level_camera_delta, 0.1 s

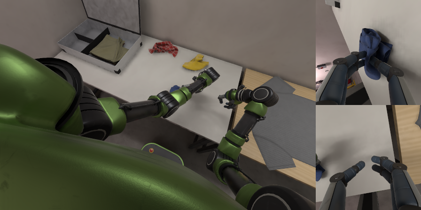R 406 654 322, 8 98 16, 81 3 -59, 14, tips 0 -16 146, 12 15 146, -12 15 146. L 164 737 452, -82 57 0, 57 82 0, 3, tips 0 8 144, 12 -11 147, -12 -12 146. Base. Head 26 64. Camera 782, 0 90 43, 100 0 0

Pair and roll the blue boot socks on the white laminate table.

R500500500500500500499t500500500i500500500m500500500 L502502500500500501497t500493497i500508497m500507497 B500500500
